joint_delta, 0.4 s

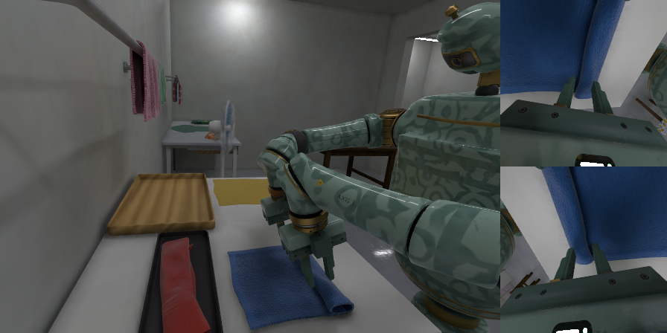R joints 84 22 -81 91 134 -124 22, 447 -76 53, -27 -1 -96, 96 1 -27, 32. L joints 87 18 -85 88 134 -119 21, 445 53 51, -28 0 -96, -96 -1 28, 32. Torso joints 297. Base. Camera 694 453 386, -23 -94 -26, -97 22 6

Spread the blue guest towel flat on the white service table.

R500499505490491500490503 L503497501488494497493503 B500500500
